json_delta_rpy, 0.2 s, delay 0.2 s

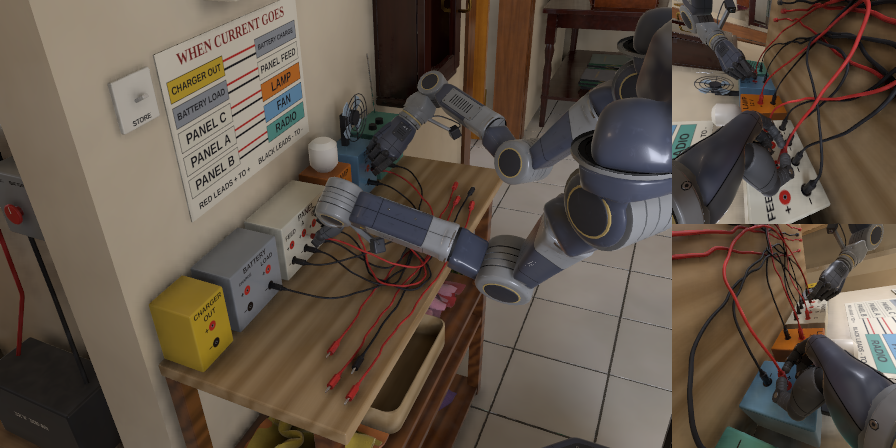R 647 -302 69, 61 5 -79, -7 100 0, 2, tips 19 35 107, 18 57 109, 6 46 62, -10 43 55, -22 42 51. L 632 8 65, 62 0 -78, 0 100 1, 2, tips 18 -35 107, 19 -58 108, 6 -46 62, -10 -43 55, -22 -42 51. Base. Camera 61 919 757, 43 -74 -52, -88 -46 -7

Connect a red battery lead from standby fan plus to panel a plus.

{"right": {"position": {"x": 1.8, "y": -0.7, "z": 0.2}, "rotation": {"roll": 0.1, "pitch": -2.8, "yaw": 0.0}, "grip": 0.00}, "left": {"grip": 0.00}}
